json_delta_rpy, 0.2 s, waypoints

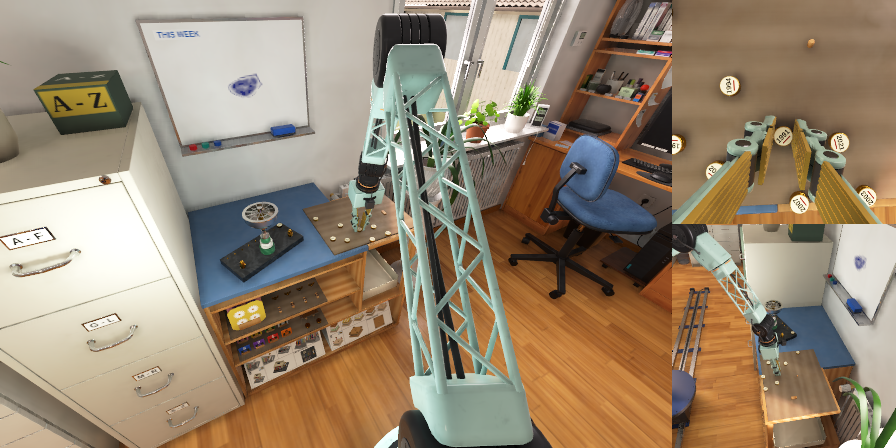R 830 -452 38, 21 -6 -98, -28 -96 0, 22. Base. Camera 53 164 817, 67 -42 -62, -54 -84 0

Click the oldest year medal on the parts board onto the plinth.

{"arm": {"position": {"x": 1.4, "y": 2.1, "z": 4.0}, "rotation": {"roll": -0.2, "pitch": 0.1, "yaw": 1.0}, "grip": 0.06}}
